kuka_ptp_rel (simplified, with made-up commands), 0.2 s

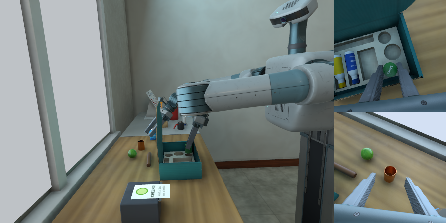R joints 77 60 -90 110 -129 44 42, 714 -286 913, 65 28 -71, 39 -92 0, 72. L joints 86 4 -97 116 -118 91 106, 499 -99 896, 37 -5 -93, -13 -99 0, 32. Torso joints 689. Base. Camera 571 853 1248, 3 -98 -18, -100 -2 -5

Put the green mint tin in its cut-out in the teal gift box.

L: PTP_REL {A1 -0.54, A2 -0.15, A3 -0.31, A4 -0.56, A5 -0.32, A6 0.14, A7 0.85}
L: GRIP(26.8)
